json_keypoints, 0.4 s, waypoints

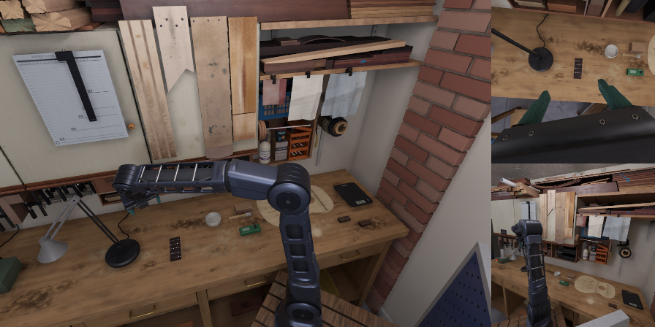R 771 44 449, 30 -32 -90, -48 -87 14, 91. Camera 61 489 1138, 41 -72 -56, -87 -49 -1
{"arm": {"points": [735.4, 81.9, 557.0, 798.2, 92.1, 441.0, 744.8, -4.0, 456.9]}}

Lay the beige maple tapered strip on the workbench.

{"arm": {"points": [637.4, -44.7, 579.0, 696.4, -55.5, 471.7, 689.8, -106.3, 486.4]}}
